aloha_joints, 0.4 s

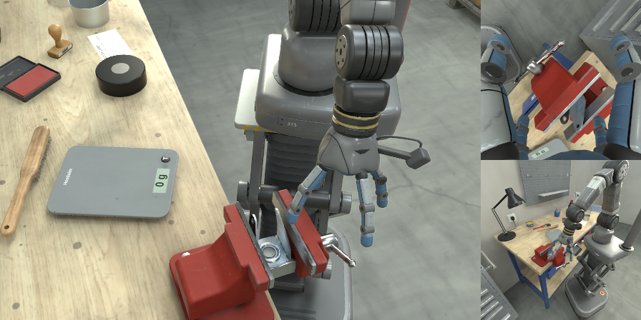R joints -9 11 123 -5 29 76, 390 46 1065, 30 0 -95, 43 -89 14, 126, tips 0 -73 123, 72 0 123, 0 73 122, -72 0 123. Torso joints 311. Camera 847 -53 1631, -68 -7 -73, -12 99 2
[-0.150, 0.186, 2.145, -0.093, 0.507, 1.332, 1.00, 0.000, -0.073, 0.123, 0.072, 0.000, 0.123, 0.000, 0.073, 0.122, -0.072, 0.000, 0.123, 0.311]

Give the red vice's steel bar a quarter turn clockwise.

[-0.461, 0.405, 2.010, -0.491, 0.623, 1.962, 1.00, 0.000, -0.072, 0.123, 0.072, 0.000, 0.123, 0.000, 0.072, 0.123, -0.072, 0.000, 0.123, 0.311]
